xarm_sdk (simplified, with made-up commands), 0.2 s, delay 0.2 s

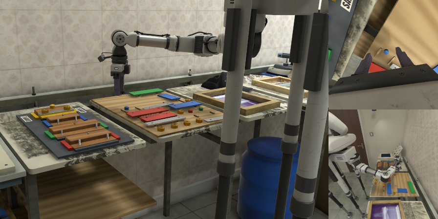R 741 194 93, 1 1 -100, 74 -67 0, 68. Base. Camera -613 927 478, 78 -56 -29, -58 -82 3
arm.set_servo_cartesian([741.2, 194.0, 92.8, 179.9, -0.7, 47.7])
arm.set_gripper_position(528)
base.move(0.0, 0.0, 0.0)

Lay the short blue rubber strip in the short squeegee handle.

arm.set_servo_cartesian([756.6, 88.5, 93.4, 179.7, -0.5, 31.0])
base.move(0.1, 0.0, 0.0)
